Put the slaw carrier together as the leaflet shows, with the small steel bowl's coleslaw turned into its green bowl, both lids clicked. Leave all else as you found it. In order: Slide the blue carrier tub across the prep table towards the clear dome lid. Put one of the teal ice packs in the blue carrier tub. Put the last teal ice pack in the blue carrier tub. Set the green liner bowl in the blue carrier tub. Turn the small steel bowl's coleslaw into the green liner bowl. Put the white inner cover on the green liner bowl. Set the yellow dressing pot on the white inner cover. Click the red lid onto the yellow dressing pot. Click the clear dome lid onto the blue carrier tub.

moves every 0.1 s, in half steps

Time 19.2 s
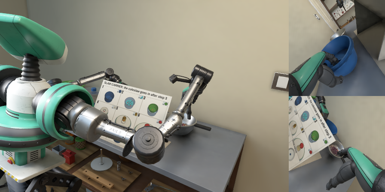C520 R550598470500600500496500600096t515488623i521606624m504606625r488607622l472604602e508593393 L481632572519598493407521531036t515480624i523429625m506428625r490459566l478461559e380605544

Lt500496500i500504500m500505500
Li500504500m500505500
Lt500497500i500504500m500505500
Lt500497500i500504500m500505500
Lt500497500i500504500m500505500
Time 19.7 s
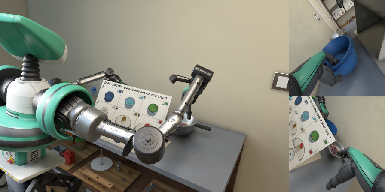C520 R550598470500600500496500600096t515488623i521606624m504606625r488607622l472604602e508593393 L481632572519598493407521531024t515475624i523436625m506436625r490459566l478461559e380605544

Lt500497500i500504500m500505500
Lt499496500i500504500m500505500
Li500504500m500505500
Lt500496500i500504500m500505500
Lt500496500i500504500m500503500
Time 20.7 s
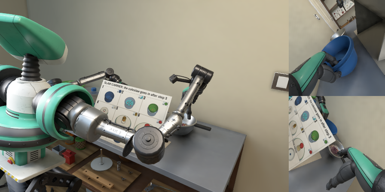C520 R550598470500600500496500600096t515488623i521606624m504606625r488607622l472604602e508593393 L481632571519598493407521531006t515464624i524443626m506442625r490459566l478461559e380605544

Lt500496500i499500500
Lt500496500
Lt500496500
Lt500496500
Lt500497499i500503499m500502499r500500499
Lt501490496i499507498m500506498r500500497l501499498
Lt502483493i498511496m499509496
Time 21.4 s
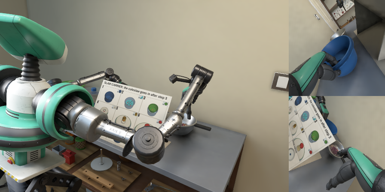C520 R550598470500600500496500600096t515488623i521606624m504606625r488607622l472604602e508593393 L481632572519598493407521531001t515459624i524444626m506443625r490459565l479461558e380605544

Lt502482492m499509496r500500497l501499497
Li498511496m499509496r500500497
Ll500500498
L498498500r500500497l500500498
L490496507i498510496l500500498
L481494515500498500500
L469494524500496500500r500499497l500499498
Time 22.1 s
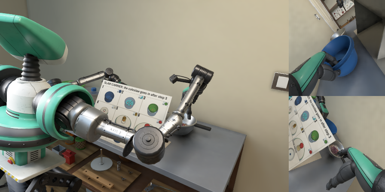C520 R550598470500600500496500600096t515488623i521606624m504606625r488607622l472604602e508593393 L479632573519598493407521531000t515459624i524445625m506443625r490460560l478460554e378605545

L462496530
L454496537500496500500
L446496541500494500500r500499498l500499498
L442496543500494500500e457496516
L442498545500494500500
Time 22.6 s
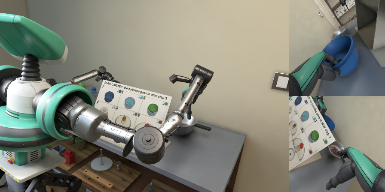C520 R550598470500600500496500600096t515488623i521606624m504606625r488607622l472604602e508593393 L468631582520598494406521527000t515459624i524445625m506443625r490458557l478458552e369606548

L445496547
L444496545500496502500
L444496545500494502500
L444498543500494500500
L452500537500494500500
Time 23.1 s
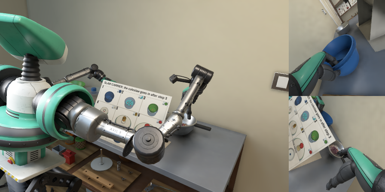C520 R550598470500600500496500600096t515488623i521606624m504606625r488607622l472604602e508593393 L452631595520598495405521522000t514459624i524445625m506443625r490458556l478458551e361605550

L460500530
L467500526500496502500
L477498519
L487498511
L494498504
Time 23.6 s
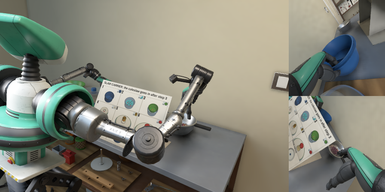C520 R550598470500600500496500600096t515488623i521606624m504606625r488607622l472604602e508593393 L445632601520598495404520520000t514459624i524446625m506443625r490458556l478458551e358605551

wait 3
L500500498t502491497i499504499m500505498
Lt500499500i500501500m500501500
Lt500501500i500499500m500499500
Lt500501500i500498500m500498500
Lt500502500i500497500m500498500
Lt500502500i500497500m500497500
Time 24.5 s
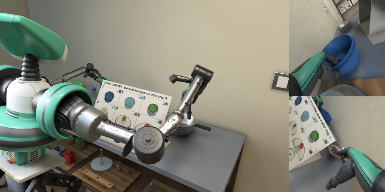C520 R550598470500600500496500600096t515488623i521606624m504606625r488607622l472604602e508593393 L444632601520598495404520520004t514462624i524443625m506441625r490458556l478458551e358605551

Lt501510500i500492500m500492500r500501504l500501503
Lt501515500i500487500m500487500
Lt501515500i500486500m500488500r500503504l501502506
Lt500510500m500493500r500501505l500501503
Ll500500503
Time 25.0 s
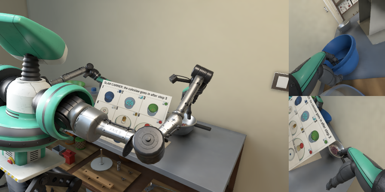C520 R550598470500600500496500600096t515488623i521606624m504606625r488607622l472604602e508593393 L444632601520598495404520520035t515478624i524428625m506427625r490461561l478460556e358605551

Lr500499503l500500502
Lr500500502
Lr500500502
Ll501500501
hold
L500498500
Ll500501501
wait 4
L498494500
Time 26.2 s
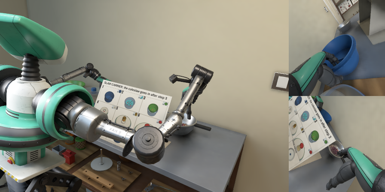C520 R550598470500600500496500600096t515488623i521606624m504606625r488607622l472604602e508593393 L444632601520598495404520520038t515480624i524427625m506427625r490460566l478461560e358604551

L496484500
L494464500
L492444500
L492434502
L492438502
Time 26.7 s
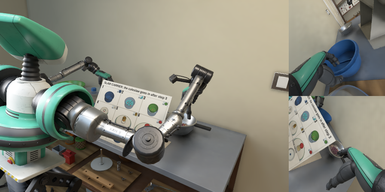C520 R550598470500600500496500600096t515488623i521606624m504606625r488607622l472604602e508593393 L443619602520598496404520520038t515480624i524427625m506427625r490460566l478461560e358600552

L494456500
L498480500
L500494500
hold
hold
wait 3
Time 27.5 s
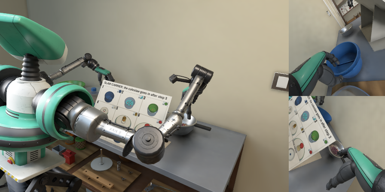C520 R550598470500600500496500600096t515488623i521606624m504606625r488607622l472604602e508593393 L442615602520598495404520520038t515480624i524427625m506427625r490460566l478461560e358598553

L483488491500516500500t500506500i500495500m500494500
L465472482502534502500t500511500i500489500m500489500
L451458475502550504500t500515500i500485500m500485500
L440452467502560506500
L434452462502566506500
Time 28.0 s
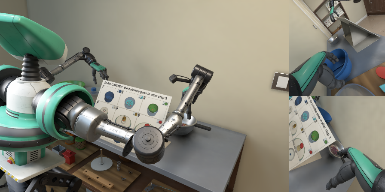C520 R550598470500600500496500600096t515488623i521606624m504606625r488607622l472604602e508593393 L431607595514599491418517555067t515494624i524412626m506412625r490460566l478461560e360592553

L430460462504566506500e506456506
L436472466504560506500e490462503
L440482467504552506500e468456506
L442492467502550506500e456444504
L440502467502552504500e450436501
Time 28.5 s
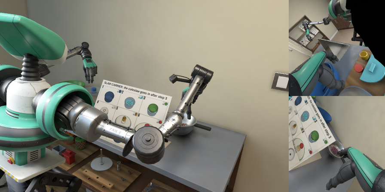C520 R550598470500600500496500600096t515488623i521606624m504606625r488607622l472604602e508593393 L414602586505600491456510589069t515495624i524411625m506411625r490460566l478461560e355580555

L440510467502554502500e454438497
L440528469502558502500e460446492
L442546469504562502500e468456494
L446562471504564502500e472474494
L452570473504566500500e476488495
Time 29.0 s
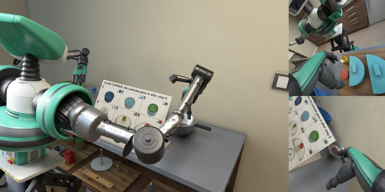C520 R550598470500600500496500600096t515488623i521606624m504606625r488607622l472604602e508593393 L400613578500600495510505599069t515495624i524411625m506411625r490460566l478461560e344568553

L455576474506566500500
L457576476506564500500
L465562480504554498500
L473548483502542498500
L483528489502524500500
